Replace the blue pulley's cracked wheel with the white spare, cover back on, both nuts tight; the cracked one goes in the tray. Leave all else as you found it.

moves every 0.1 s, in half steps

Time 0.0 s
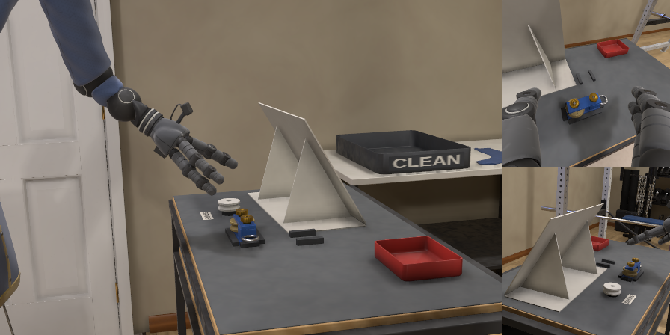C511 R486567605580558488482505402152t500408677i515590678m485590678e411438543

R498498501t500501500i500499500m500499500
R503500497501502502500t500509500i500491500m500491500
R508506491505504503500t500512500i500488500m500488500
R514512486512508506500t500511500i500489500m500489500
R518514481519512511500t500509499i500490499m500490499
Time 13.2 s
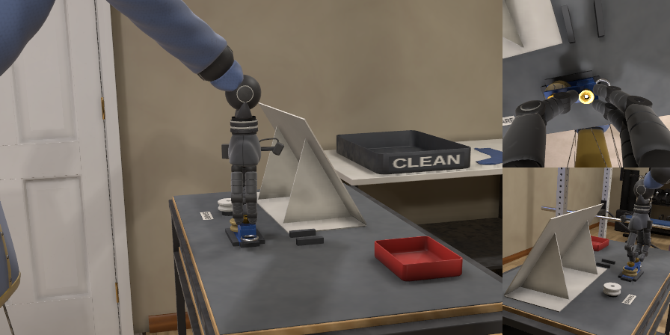C511 R499589598500600500485500401025t500475676i515522678m485523678e433452518

R498498501499602498500e530530473
R498498501497602500500t500499500i500501500m500501500
R498498504497604500500
R497500503499604498500e531532478
R496500501499602498500
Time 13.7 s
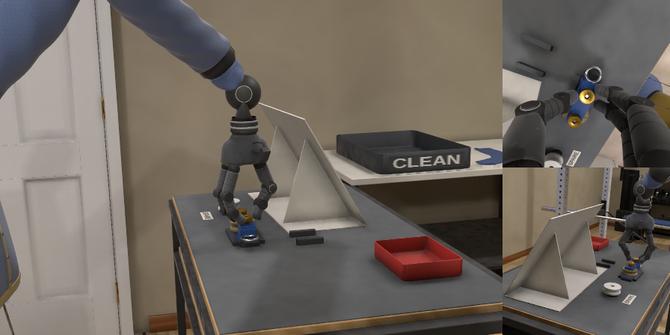C511 R500589597500600500409500458027t500474676i515524678m485524678e441460510

R497496503500598500500
R497498503500598500500e527534483
R498498501498598501500
R498498504498598501500e524532488
R500498503499598498500
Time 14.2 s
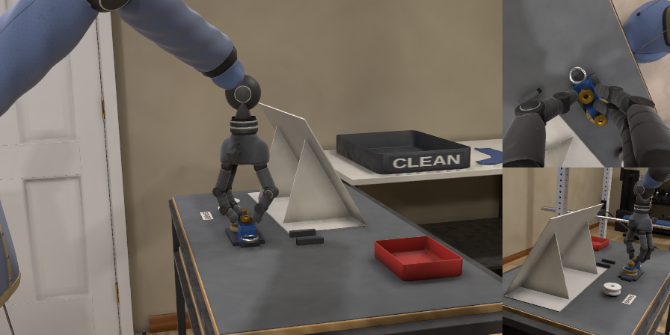C511 R500589598500600501412499548027t500474676i515524678m485524678e448468504

R498498501499598498500
R498498501500598500500e522532490
R497500503498598501500
R497498503497598500500
R497498503499600498500e521530491
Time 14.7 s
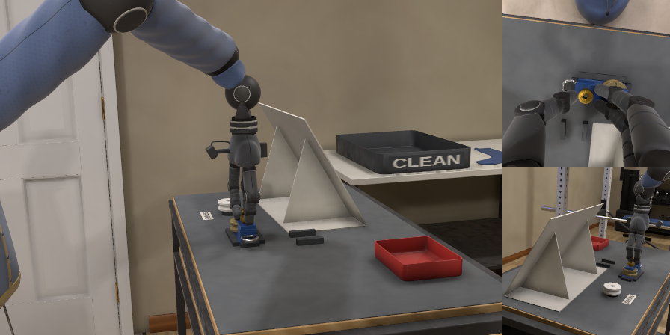C511 R500589597500600500486500599028t500474676i515524678m485524678e453477501

R497498503500598500500
R497498503500598500500e519530492
R500498503500598500500
R498498501500598500500e516528495
R498498501497590500500
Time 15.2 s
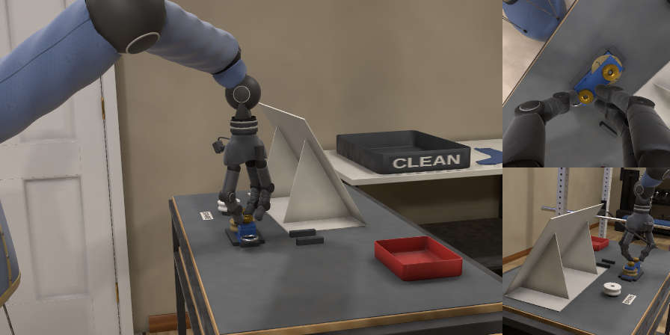C511 R500589597500600500572500570028t500474676i515524678m485524678e457484498

R497498503499556498500
R497498503500520500500
R498498501
hold
Rt500503500i500496500m500496500
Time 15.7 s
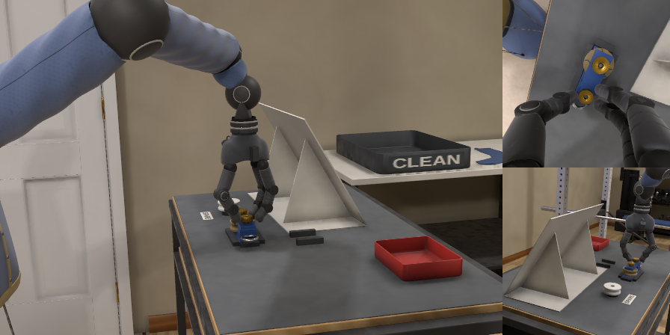C511 R500589597500600500587500550028t500474676i515524678m485524678e459486498

Rt500504500i500495500m500495500e495492504
Rt500504500i500495500m500495500e492484506
Rt500499500i500495500m500495500
Ri500495500m500495500
R498498501500498500500i500495500m500495500
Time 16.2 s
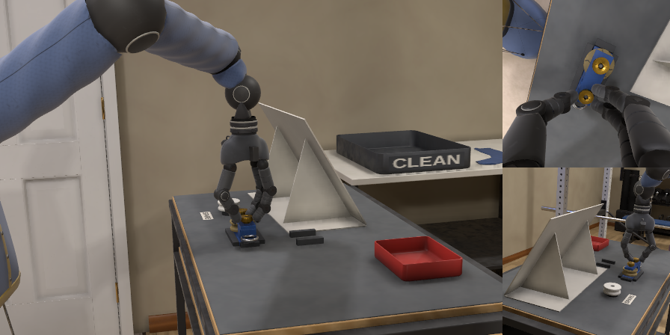C511 R500589597500600500587500550021t500474677i515518678m485518678e457483499

Ri500495500m500499500
R497498503500496500500t500501500i500499500m500499500
R497498503500494500500t500504499i500497499m500496499
R497498503500490500500t500508498i500495498m500493498
R498498501500478500500t500509497i500493497m500492497
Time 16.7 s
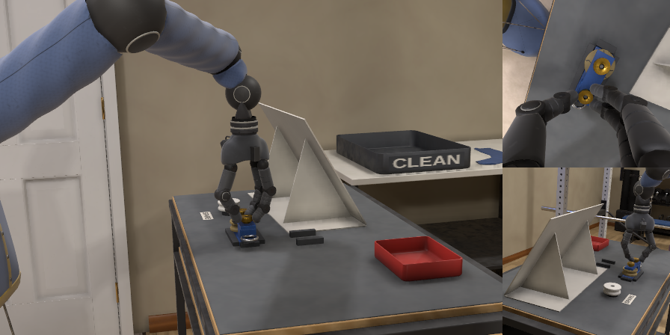C511 R500589598500600500584500554018t500475676i515516678m485517679e457483499

R498498501500448500500e491488505
R497496500500418500500t500509497i500492497m500492497
R498496501500404500500e486476508
R498498501500400500500
R498496501500400500500e485474510
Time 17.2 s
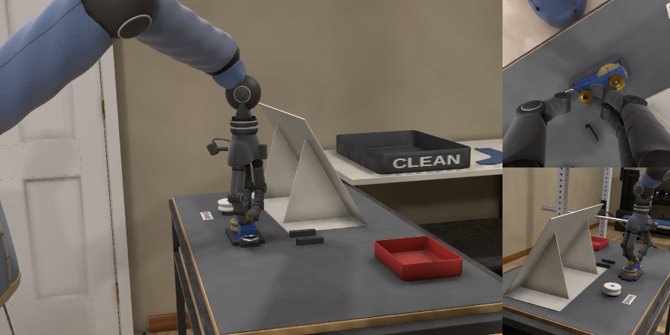C511 R500589598500600500527500596017t500476676i515515678m485516678e454477501

R497498500500402500500
R498496501500402500500e482474512
R498496501500402500500
R498496501500402500500e481472515
R498496501501402502500
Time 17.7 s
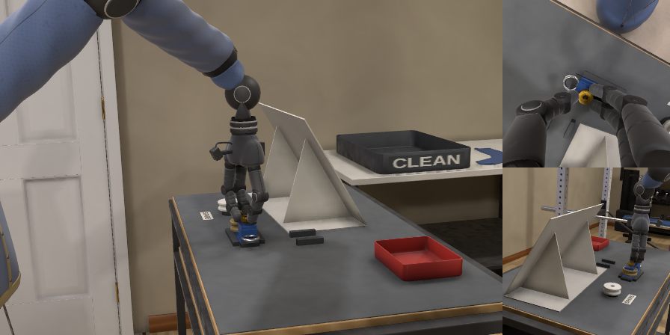C511 R499589597500600500438500579016t500476676i515515678m485516678e448470504

R498496501500402500500e480472516
R498498501500400500500
R498496504500402500500e478472520
R498496504503402500500
R498496504503398500500e475472523
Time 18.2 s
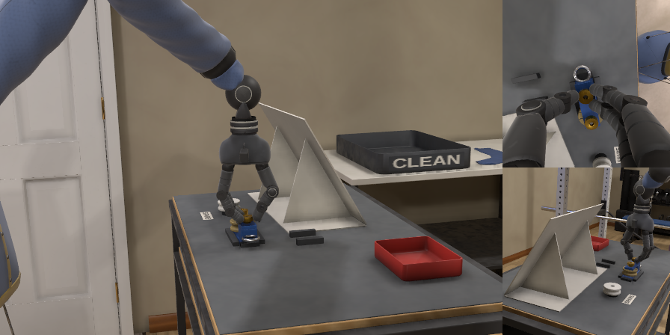C511 R500589597500600500400500497016t500476676i515515678m485516678e442462509

R498498501500396500500
R497496503500396500500
R497498503500398500500e477474526
R497496503502398499500
R497496503502398499500e474474531
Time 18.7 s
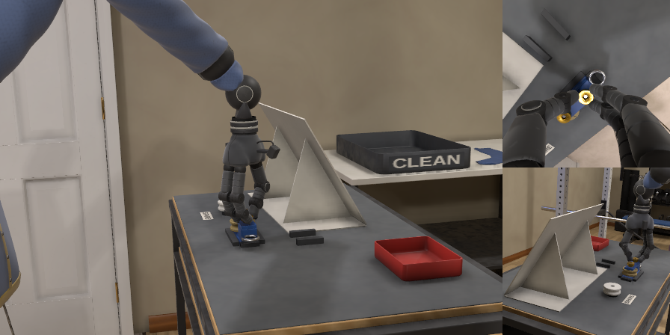C511 R500589597500600500447500415016t500476676i515515678m485516678e434453517

R497496503501398502500
R497496503501396502500
R500498503500396500500e473478537
R497496503500398500500
R497496503500398500500
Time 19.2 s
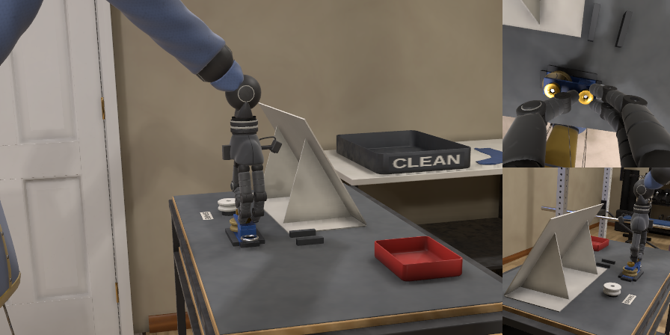C511 R500589597500600499540499408016t500476676i515515678m485516678e426446527

R498496501503398500500e473484537
R498498501501402502500
R497496500500408500500
R497496500500442500500
R497498500500478500500
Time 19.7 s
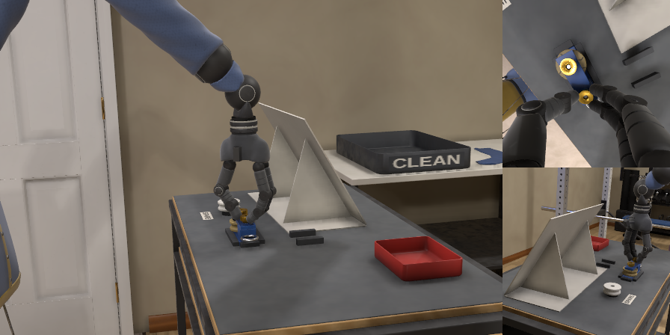C511 R500589598500600500594500467016t500476676i515515678m485516678e419442537

hold
hold
R497496500500504500500t500507498i500495498m500494498e516510482
R497496500500506500500t500503499i500498499m500498499e523512474
R498498501500516500500t500499500i500501500m500501500e521510481
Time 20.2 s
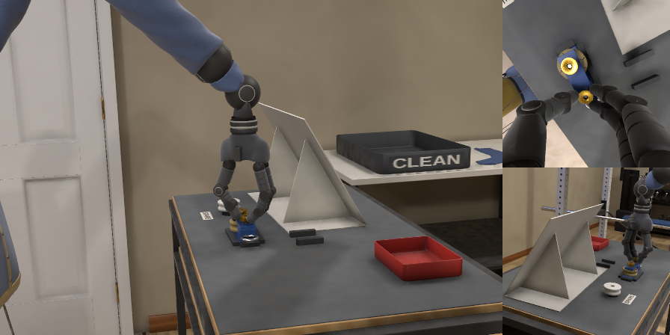C511 R500588597500600500595500467017t500476676i515515678m485516678e420443534

R497498503500530500500t500498500i500502500m500502500
R497498503500562500500t500497500i500503500m500503500
R497498503500592500500t500496500i500504500m500503500
R498498501500604500500t500498500e535526464
R498498501499604498500t500501500i500503500
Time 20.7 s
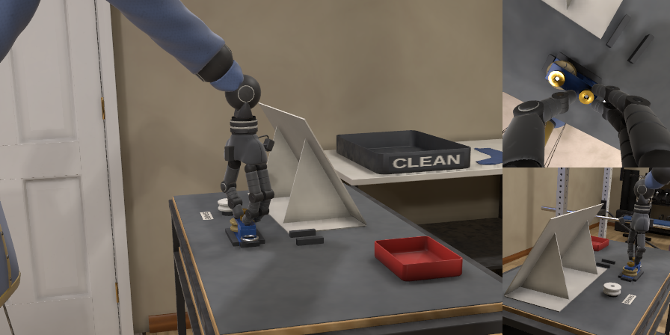C511 R500589597500600501556501417026t500471677i515519678m485520679e427446526

R498498504497604500500t500503500i500506500m500505500
R495498504498604501500i500505500
R498498501499602498500t500501500e532530469
R498498501499602498500
R497498503499602498500
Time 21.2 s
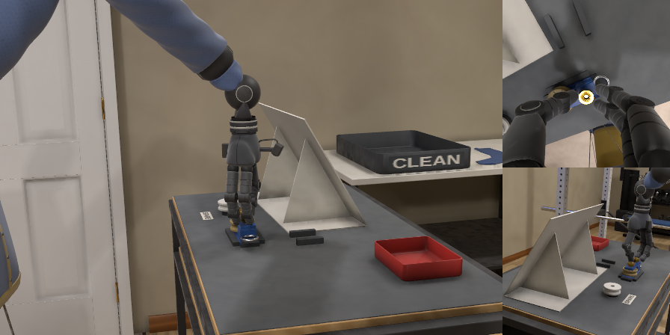C511 R499588597500600500462500407028t500474676i515525678m485525679e435454516

R498498504500602500500e531530478
R500498503500600500500
R497498503497602500500
R497500503497604500500
R498498501500602500500e529534482
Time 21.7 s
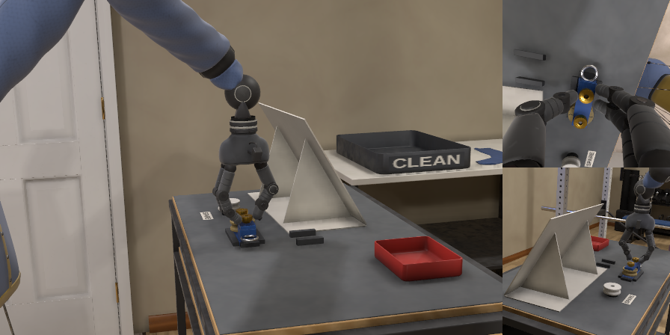C511 R499588598500600500402500479028t500474676i515525678m485525679e443462509

R498498501500600500500
R497498503499600498500
R497500503497598500500e527534489
R498498504498596501500
R500498503500598500500e521530488
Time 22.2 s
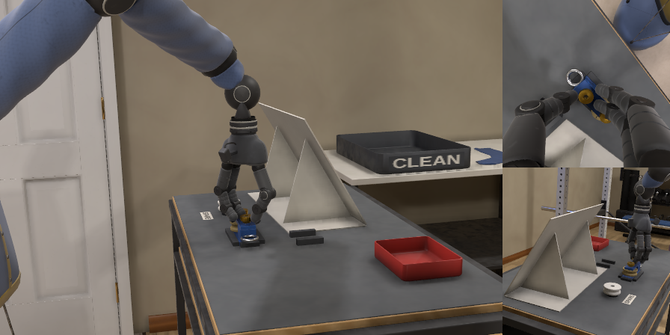C511 R499589598500600500425500566028t500474677i515525678m485525679e449470504

R498498501500600500500
R496498501500598500500
R497498503497598500500e521530494
R498498504497598500500
R498498504499598498500e518528493
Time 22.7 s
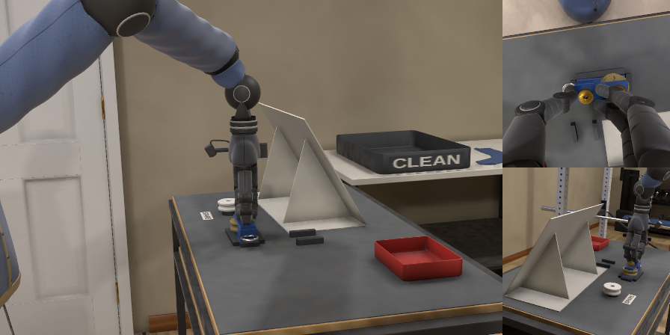C511 R500588598500600500509500600029t500473677i515525678m485525679e454478501

R498500501500596500500
R498498501500598500500e518530491
R498498501500598500500
R497498503499584498500
R497498503500548500500e507512499
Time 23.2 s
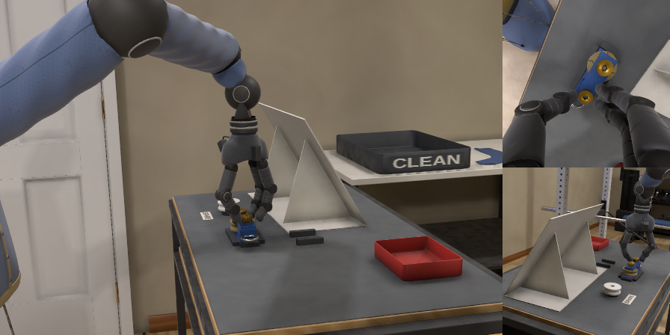C511 R500589597500600500583500555029t500473677i515525678m485525679e458485498

hold
R497496503500502500500
R498498501
hold
hold
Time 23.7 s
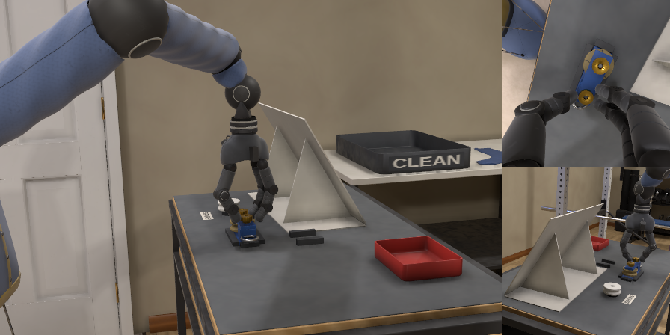C511 R499589597500600500587500550029t500474677i515525678m485525679e458485498

Rt500502500i500498500m500497500e498496504
Rt500505500i500494500m500494500
Re497492505
R497498503500498500500t500499500i500494500m500494500
Ri500494500m500493500
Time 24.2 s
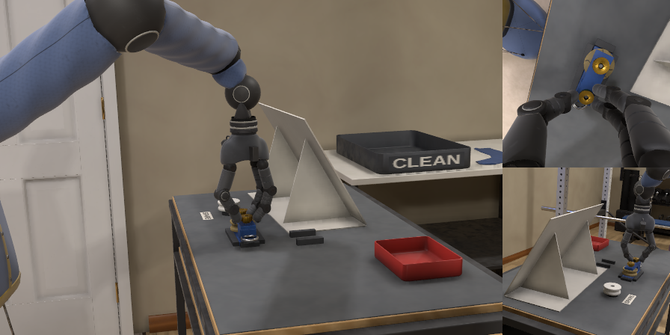C511 R499589597500600500587500550021t500475677i515519678m485520679e457483499

R498498501500498500500i500494500m500497500
R498498501500496500500i500494500m500499499
R498498501500494500500i500498500
R497498500499490498500t500504499i500497498m500494498
R497498500499478498500t500507498i500495498m500492498
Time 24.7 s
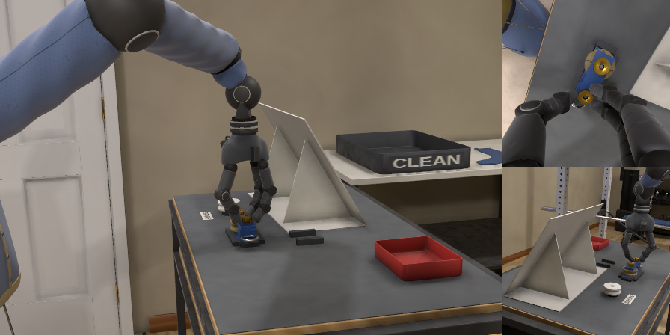C511 R500589597500600500584500555020t500474677i515515679m485518678e457483499

R497496503500448500500t500505499i500497498m500494499
R497496503501418502500t500505498i500495498m500494498e488482507
R496496501500404500500t500506498i500494498
R497496500500402500500t500507498i500494498m500494498e486474511
R498496501500400500500t500507498i500493498m500493498
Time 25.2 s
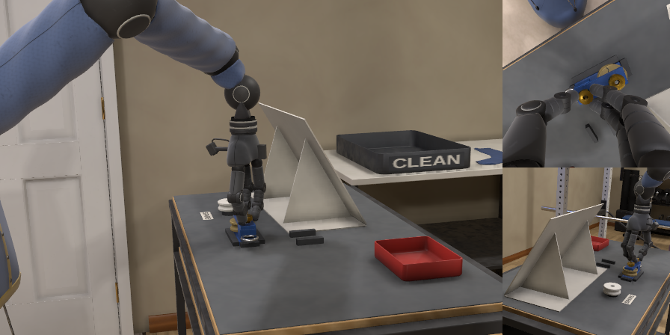C511 R499589597500600500526500597017t500476676i515515678m485516678e453477501

R498498501500402500500t500508497i500492497m500492497e484476513
R498496501500402500500
R498496501500402500500e481474515
R498498501500402500500i500493497
R498496501500402500500e481472518
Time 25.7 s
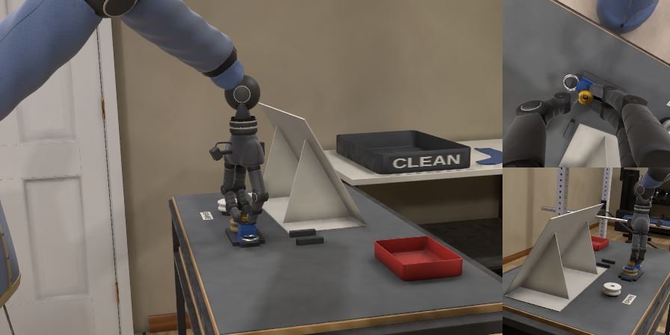C511 R499589597500600500438500578017t500476676i515515678m485515678e448469504

R498496501500402500500
R498496501500400500500e479472519
R498496501500400500500
R498496501500400500500e479474522
R497496503501398502500e476470524
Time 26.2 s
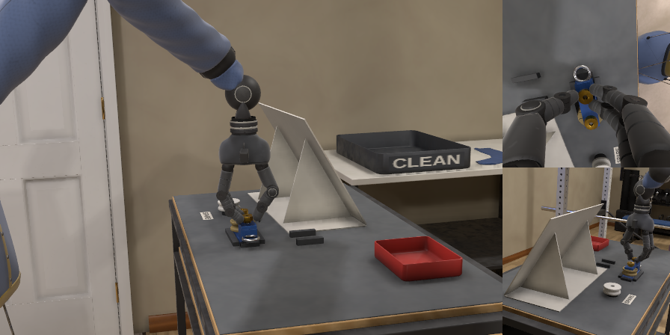C511 R499589597500600500400500496017t500475676i515515678m485515678e442461510

R497496503501398502500
R497496503502398499500
R498498501502396499500e474474528
R498496501500396500500
R498496504500398500500
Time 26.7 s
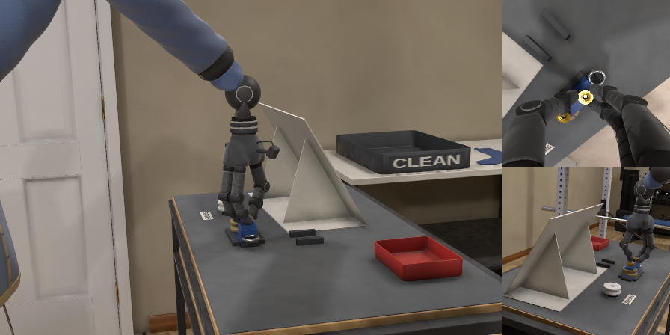C511 R499589597500600500447500415017t500475676i515515678m485515678e434453518

R498496504501398502500e474478531
R498496501501398502500
R497496503502398499500
R497496503502396499500e473478537
R497496503500396500500
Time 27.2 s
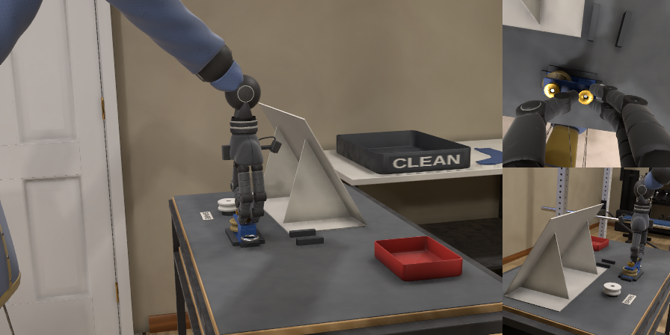C511 R500589597500600500540500408017t500476676i515515678m485515678e426446527

R497496503500398500500
R498496501501402502500
R498496501501410502500
R497496500500442500500
R497496500500478500500
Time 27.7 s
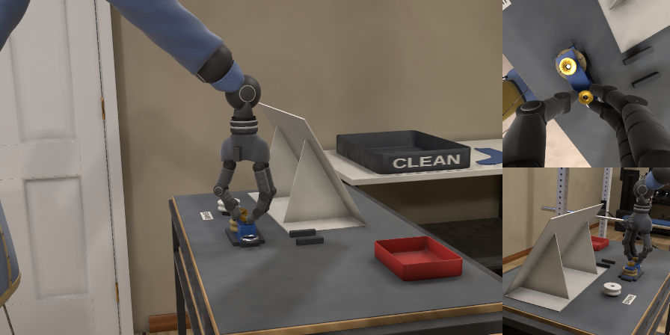C511 R499588597500600500594500467017t500476676i515515678m485515678e419442536

Rt500506498i500494498
Rt500507498
Rt500506498i500495498m500494498
R497496503500502500500t500503499i500498499m500498499e512508490
R497496503500504500500t500499500i500501500m500501500e516510482
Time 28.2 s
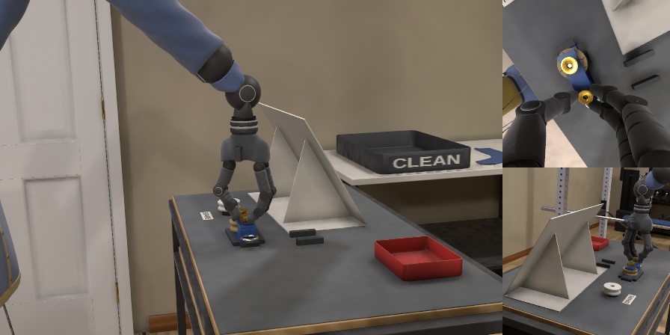C511 R499588597500600500595500469017t500475676i515515678m485515678e420442535

R497498503500514500500t500498500i500502500m500502500e517510483
R497498503500528500500t500497500i500503500m500503500
R497498503500556500500t500497500i500503500m500503500
R497498503499586498500t500498500i500503500
R498498501499600498500t500501500
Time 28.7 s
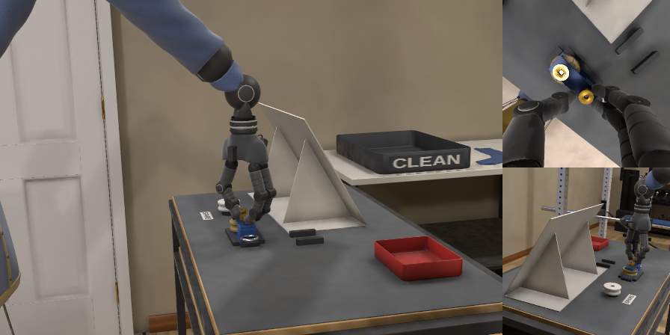C511 R499588598500600500573500432025t500472676i515519678m485519678e425445528

R498498501500602500500t500504500i500503500m500502500
R498498501500604500500t500503500i500505500m500505500e533526468
R497498503497602500500t500501500
R498498504497602500500
R498498504499602498500
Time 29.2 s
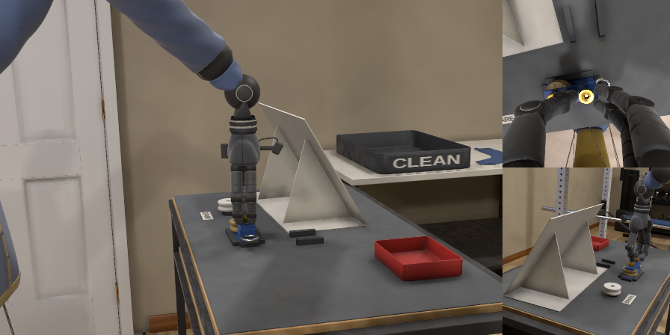C511 R499588598500600500486500401027t500474676i515524678m485524678e433451519

R498498501500604500500e532532469
R497498503500604500500
R497498503499604498500
R498498501497602500500
R498498501498602501500e529532482
